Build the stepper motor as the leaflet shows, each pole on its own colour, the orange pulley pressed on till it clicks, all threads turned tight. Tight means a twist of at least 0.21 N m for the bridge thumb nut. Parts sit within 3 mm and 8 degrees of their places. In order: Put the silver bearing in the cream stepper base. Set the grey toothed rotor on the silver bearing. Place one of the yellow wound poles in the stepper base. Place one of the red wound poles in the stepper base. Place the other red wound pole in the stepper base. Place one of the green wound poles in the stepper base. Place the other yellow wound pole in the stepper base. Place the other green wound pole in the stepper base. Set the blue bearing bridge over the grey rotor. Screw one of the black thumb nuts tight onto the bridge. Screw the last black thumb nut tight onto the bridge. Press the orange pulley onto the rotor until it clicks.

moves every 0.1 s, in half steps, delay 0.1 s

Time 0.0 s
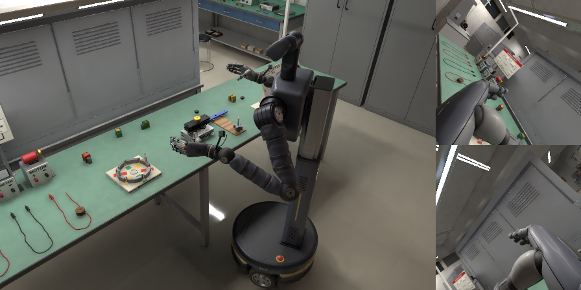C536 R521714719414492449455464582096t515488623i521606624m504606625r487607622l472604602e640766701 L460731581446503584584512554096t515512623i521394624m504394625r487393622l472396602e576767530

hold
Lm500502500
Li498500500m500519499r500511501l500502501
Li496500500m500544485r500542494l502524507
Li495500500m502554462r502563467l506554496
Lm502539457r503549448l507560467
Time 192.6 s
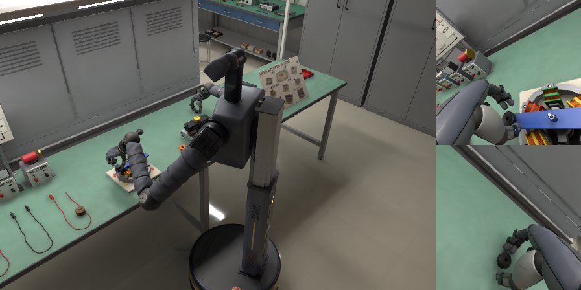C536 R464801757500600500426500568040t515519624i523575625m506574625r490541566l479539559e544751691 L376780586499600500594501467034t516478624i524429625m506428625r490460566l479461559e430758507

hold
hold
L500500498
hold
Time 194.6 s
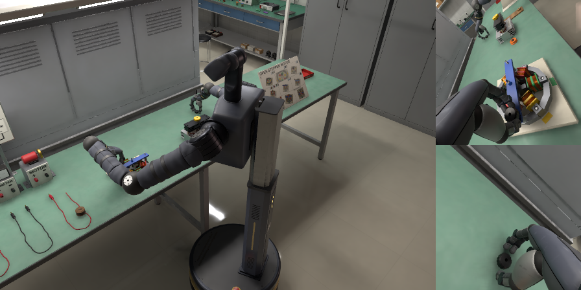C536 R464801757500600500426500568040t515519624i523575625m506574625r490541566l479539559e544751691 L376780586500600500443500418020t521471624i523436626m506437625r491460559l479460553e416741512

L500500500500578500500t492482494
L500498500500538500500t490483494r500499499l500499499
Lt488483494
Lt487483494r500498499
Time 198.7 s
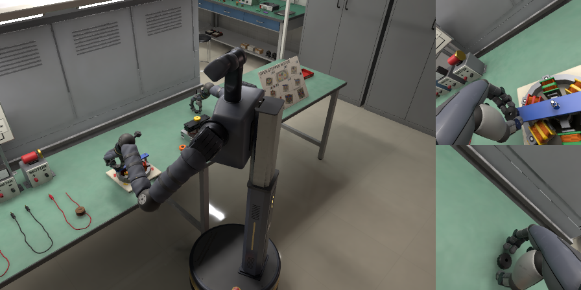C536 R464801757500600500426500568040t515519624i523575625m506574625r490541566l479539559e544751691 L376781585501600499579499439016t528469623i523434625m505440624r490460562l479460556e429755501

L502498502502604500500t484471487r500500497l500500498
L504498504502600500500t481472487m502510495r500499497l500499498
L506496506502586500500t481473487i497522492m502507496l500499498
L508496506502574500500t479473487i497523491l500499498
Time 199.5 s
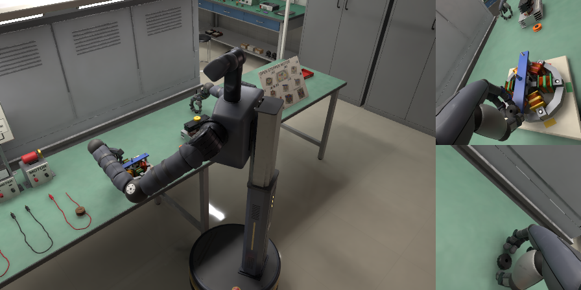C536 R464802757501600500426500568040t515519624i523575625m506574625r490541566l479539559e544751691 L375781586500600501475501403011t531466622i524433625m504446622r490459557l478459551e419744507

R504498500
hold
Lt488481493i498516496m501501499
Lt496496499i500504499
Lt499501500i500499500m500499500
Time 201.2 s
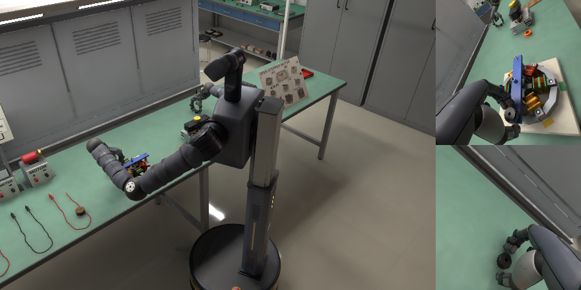C536 R464801757500600500426500568040t515519624i523575625m506574625r490541566l479539559e544751691 L376780586500600500471501404034t515478625i524428625m506428625r490460566l478460559e419744507

L500498500l501501501
hold
hold
L500500500
hold
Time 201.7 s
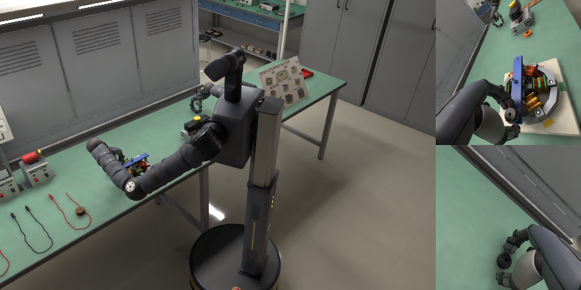C536 R464801757500600500426500568040t515519624i523575625m506574625r490541566l479539559e544751691 L376780586500600500471500404034t515478625i524428625m506428625r490460566l479461560e419744507

L502500500
hold
hold
R500500500t500502500i500498500m500499500 L500492500
R500502500t500505500i500495500m500496500 L500482500
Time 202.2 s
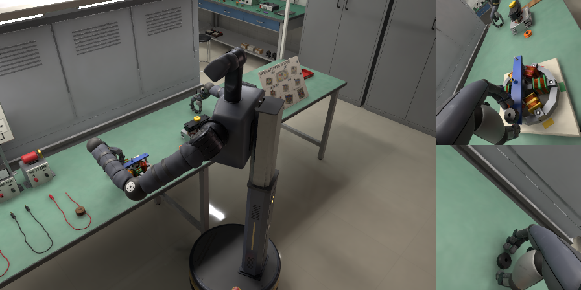C536 R464801757500600500426500568040t515519624i523575625m506574625r490541566l479539559e544751691 L376780586500600500471500404034t515478625i524428625m506428625r490460566l479461560e419744507

Rt500505500 L500466500
Rt500505500i500495500m500496500 L504456502
Rt500504500i500495500m500496500 L520458520
Rt500504500i500495500m500496501 L540464542500498502500
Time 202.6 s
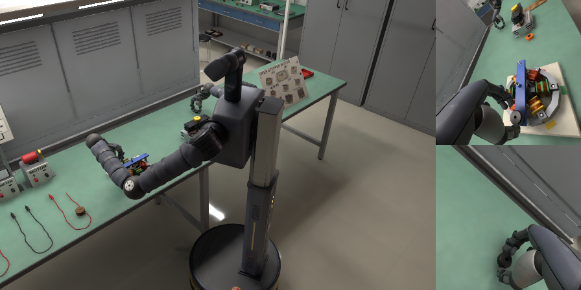C536 R464802757500600500426500568029t515525625i523568625m506569625r490541566l479539559e544751691 L377772586500600500471501404034t515478625i524428625m506428625r490460566l479461560e417742508

Rt500505500i500495500m500496501 L558468562502496504500
Rt500500499i500500499m500495500 L570470572504494504500
Ri500501500m500494500 L574476576504492502500
R500498500t501509498i499495499m500497498 L574482576504492502500
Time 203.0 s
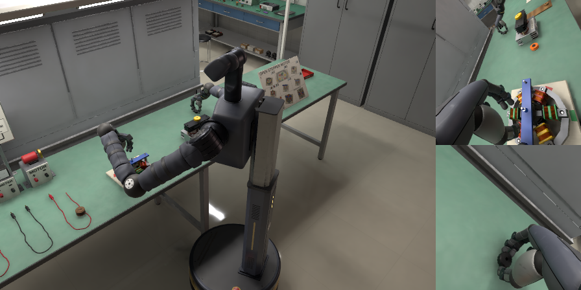C536 R464802757500600500426500568025t515526625i524566625m506565626r490541566l479539559e544751691 L390765600498600502474501403034t515478625i524428625m506428625r490460566l479461560e418744513

R500492500t501517496i499492498m500496497r500500497l500500497 L574490576502492500500
R500484500t500513498i500494499m500498498 L574496578502492500500
R500470500t500512497i499493498m500495498r500500497 L576504578502492500500
R498460498502500502500t501514497i499492498m500493498r500500497l501501498 L576510576502492498500
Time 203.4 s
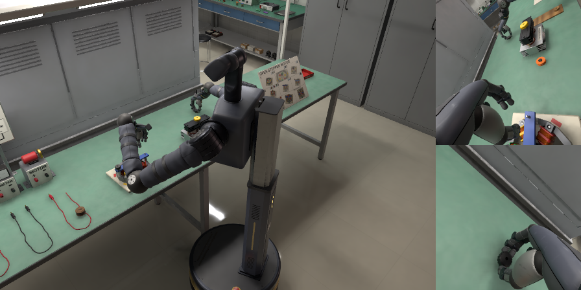C536 R464799757500600500426500568022t515528624i524566626m506565625r490541563l479539557e545750692 L407764618497600503480503402034t515478625i524428625m506428625r490460566l479461560e419747524

R486464486516498510500t502515496l501501498 L574516574502492498500
R474472470532496520500r500500497l500501498 L574524574502494498500
R460464456544494528500t502516496i499491498m499493497l500500498 L574530572500494498500
R450448448546492530500r500501497l500500498 L572534572500492498500
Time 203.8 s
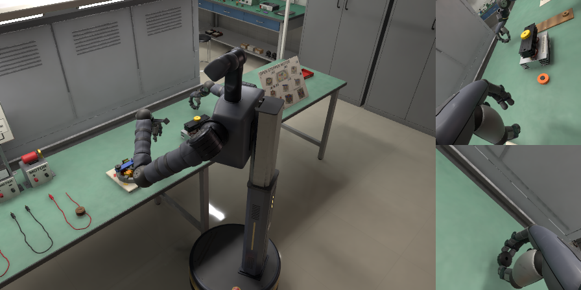C536 R459791754490598517426481565022t515528624i524565625m507565625r490541560l479541554e551754687 L423768634498600504486504401034t515478625i524428625m506428625r490460566l479461560e424751538

R444436446532490524500t502518495i498490497m500492497l500501498 L570538570498492498500
R440428448516488514500t502520494i498489497m500491497r500501498l500501498 L568542568498494498500
R438426450510488508500r499501498 L562544564498494498500e534508556
R440426452506488508500t502518495i498490497m500492497 L558544558496494498500e516490548
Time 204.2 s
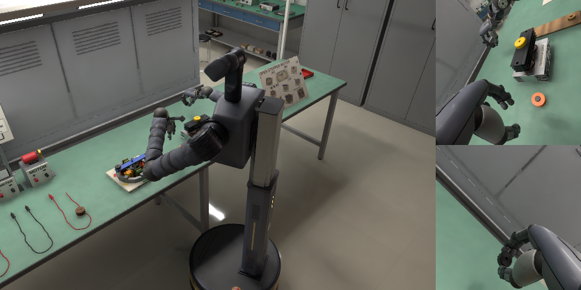C536 R446776743474590535426458552021t515528624i524565626m506564625r490542557l478541552e548759683 L439777650500600502491502400034t515478625i524428625m506428625r490460566l479461560e432754551

R444428454502488504500t502515496i498492498m500494498r500501499 L546538546e502482536
R448432458498488500500r500501499 L532530532e496484524
R456448464500490502500 L516516514e498490512
R466466472504494502500i499491497 L504504504
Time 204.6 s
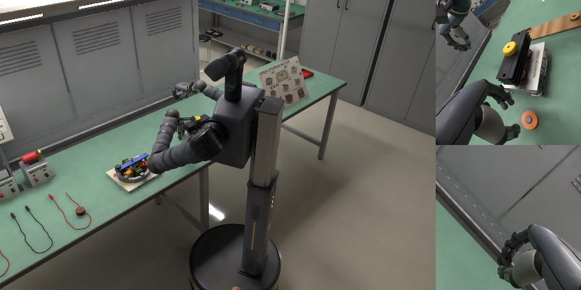C536 R434761733468589534423455545022t515528624i523566626m507565626r490543556l478541551e540757687 L448785658500600500493500400034t515478625i524428625m506428625r490460566l479461560e432751557

R480484484
R494494494500498502500
hold
hold
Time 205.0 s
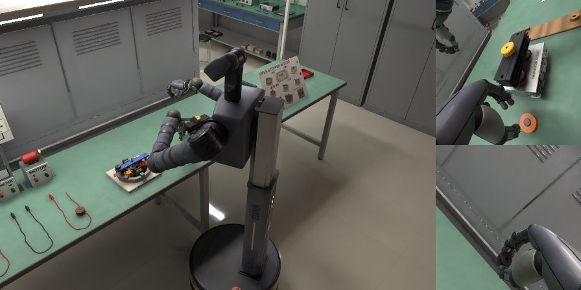C536 R430758731467588535422454543022t515528625i524565625m507565626r490543556l478541551e538757687 L448785659500600500493500400034t515478625i524428625m506428625r490460566l479461560e432751557

L502520496t500504500i500497500m500496500e492498494
L504540492t500509500i500492500m500491500e488494488
L502550492500500502500e488494488
L500550494e490494492
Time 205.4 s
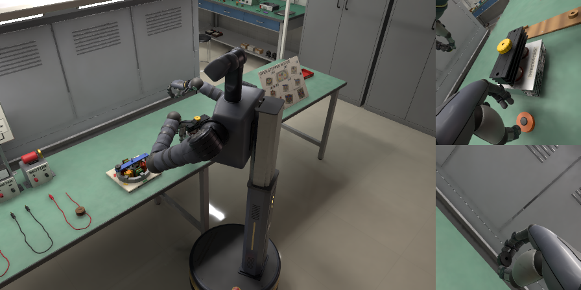C536 R430758731466588535422453543022t515528625i524565625m507565626r490543556l478541551e538757687 L449790658500600500493500400046t515484625i524423625m507422625r490460566l479461560e430750556

L500546496e498502496
L500536500
L500528500
L500516500
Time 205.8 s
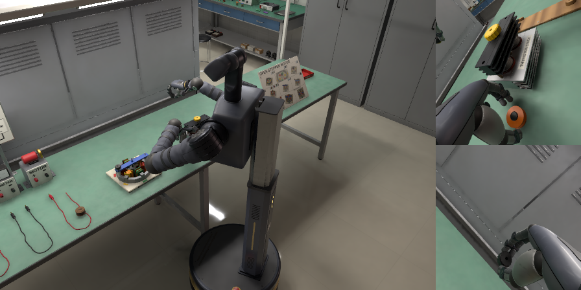C536 R430758731466588534422453543022t515528625i524565625m507565626r490543556l478541551e538757687 L449800657500600500493500400051t515486625i524420625m507419625r490460566l479461560e430751555

L500508500
hold
hold
hold
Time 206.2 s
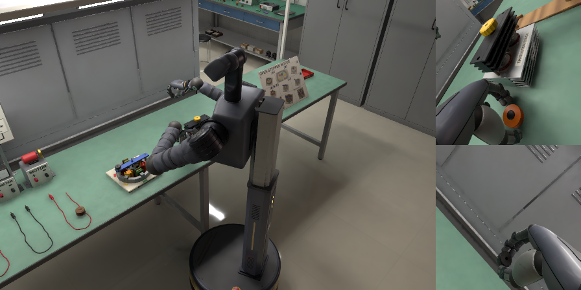C536 R430758731466588534422453543022t515528625i524565625m507565626r490543556l478541551e538757687 L449802657499600500493500400051t515486625i524420625m507419625r490460566l479461560e431752555

R496500474
R492500446
R488502422500496498500
R486502406502490496500
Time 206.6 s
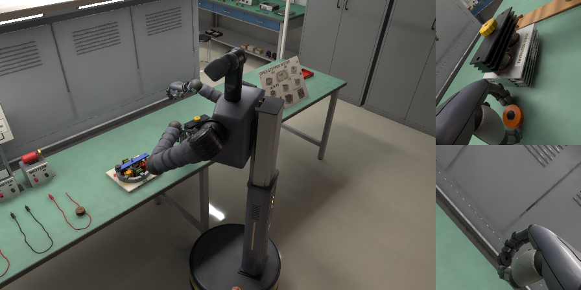C536 R429758723466588534422454542022t515528625i524565625m507565626r490543556l478541551e537759685 L449802657499600500493500400051t515486625i524420625m507419625r490460566l479461560e431752555

R484504398504474494500
R482506394506456492500
R482506394510444494500t501517495i499490497m499493497
R484508394512440498500t501519495i499489497m499492497
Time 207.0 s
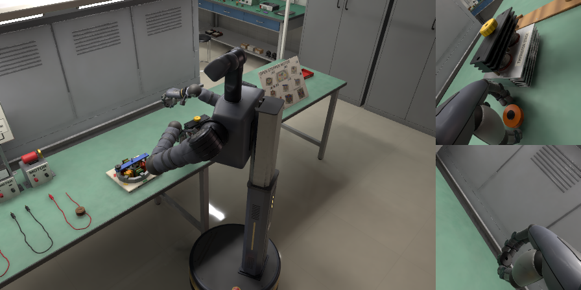C536 R425760697461588528411456515022t515528624i524565625m506564625r490543556l478541551e538759685 L449802657500600500493500400051t515486625i524420625m507419625r490460566l479461560e431752555

R482508396514438494500t501521493m500491496
R480508400518438490500i498489497
R480506406518436490500t502520494 L500500498
R482506410518436490500
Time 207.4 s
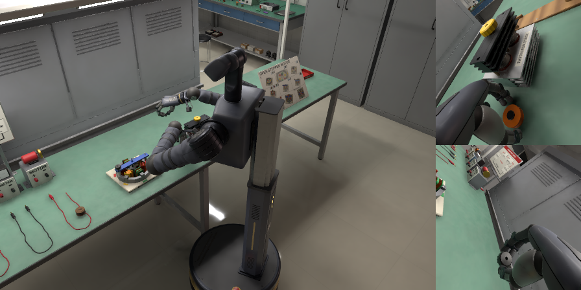C536 R420762674456587520413463467021t515529624i524565626m507564625r490543556l478541551e536751692 L449802657499600500493500400051t515486625i524420625m507419625r490460566l479461560e431752555

R482506414520438492500
R482506418520438492500
R482506422518438486500
R480504426518440482500
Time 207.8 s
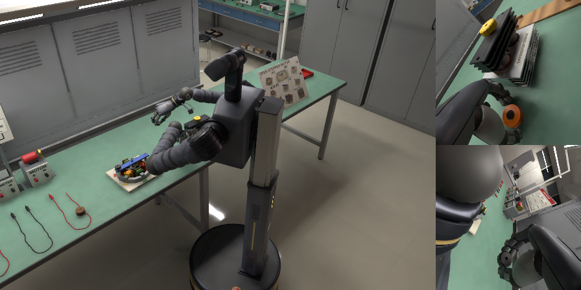C536 R416763656455589512436478427021t515529624i524565626m507564625r490543556l478541551e523746696 L449802657499600500493500400051t515486625i524420625m507419625r490460566l479461560e431752555

R478504432514442474500
R480504438512444468500
R480502442510446464500
R480502444506446462500
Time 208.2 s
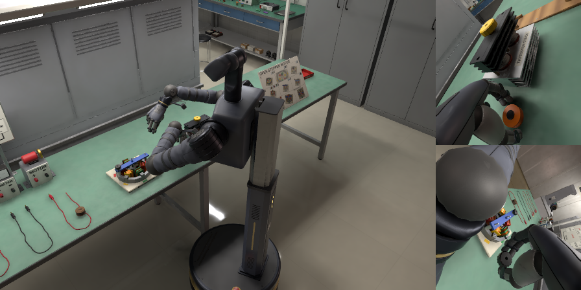C536 R413765641473596506470497405021t515529624i524565626m507564625r490543556l478541551e499742691 L449802657499600500493500400051t515486625i524420625m507419625r490460566l479461560e431752555

R480502446502448462500
R482502444500450462500
R480504434500464472500i498488496
R476506424500478484500
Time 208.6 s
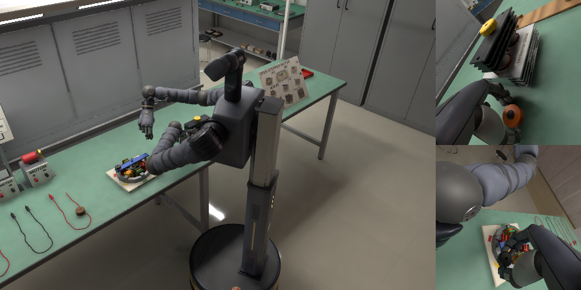C536 R409766628498600501506501400021t515529624i524565626m507564625r490543556l478541551e476736678 L449802657500600500493500400051t515486625i524420625m507419625r490460566l479461560e431752555

R476508428500490492500t502517495i498489497m499493497
R478508440t502514496i498491497m499495498l500500499
R486514468
R496522490
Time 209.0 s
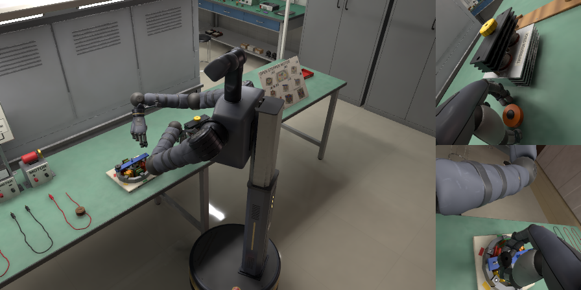C536 R405767616501600501510501401022t515528624i524565625m506564625r490543556l478542551e469735669 L449802657499600500493500400051t515486625i524420625m507419625r490460566l479461560e431752555

R500520500
R500512502
hold
hold
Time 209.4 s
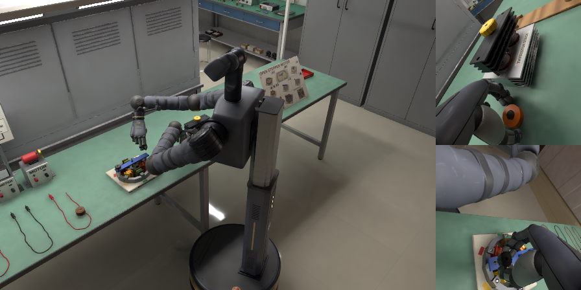C536 R404771616501600501510500401022t515528624i524565625m506564625r490543555l478541550e469737668 L449802657499600500493500400051t515486625i524420625m507419625r490460566l479461560e431752555

hold
Lt500494500i499504500m500504500
L500502500i499505500m500505500
Lt500494500i500505500m500505500
Lt500495500i500505500m500505500
